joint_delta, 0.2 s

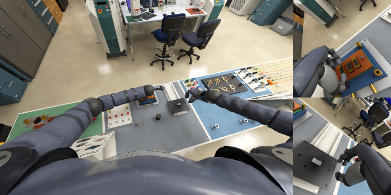R joints 37 67 -71 105 34 -36 47, 489 -318 98, 0 0 -100, 98 21 0, 23, tips 15 28 124, 24 66 126, 6 66 125, -10 40 66, -21 39 59. L joints 48 9 -81 73 15 -79 84, 550 8 53, -8 4 -100, -97 -25 6, 14, tips 17 -26 107, 18 -67 109, 7 -45 62, -10 -43 56, -22 -42 51. Torso joints 889. Base. Head 0 59. Camera 119 -1 735, 52 0 -85, -1 -100 0

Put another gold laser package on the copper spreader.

R500500500500500500500499t500500500i500500500m500500500r500500500l500500500 L498492498488494496505486t500494498i501509495m500500500r500500500l501501500 B500500500
